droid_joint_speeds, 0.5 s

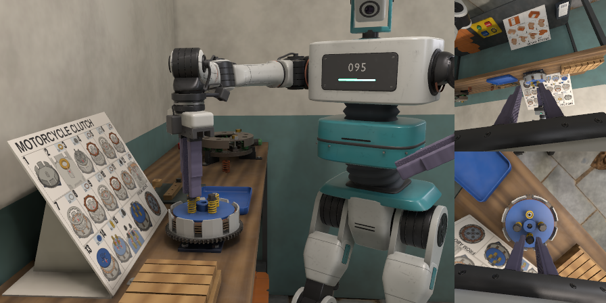R joints 89 14 -79 48 -98 97 -126, 616 -151 940, 0 0 -100, 36 93 0, 24. L joints 4 47 16 121 101 -82 -41, 415 216 997, 33 -80 -50, 92 38 0, 40. Torso joints 342. Base. Camera 1229 463 1196, -75 -63 -20, -64 77 -2

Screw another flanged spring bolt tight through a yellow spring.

[0.00, 0.00, 0.01, -0.01, -0.01, 0.01, 0.62, 1.00, 0.00, 0.00, 0.00, 0.00, 0.00, 0.00, 0.00, 0.69, 0.000, 0.000, 0.000, 0.000]
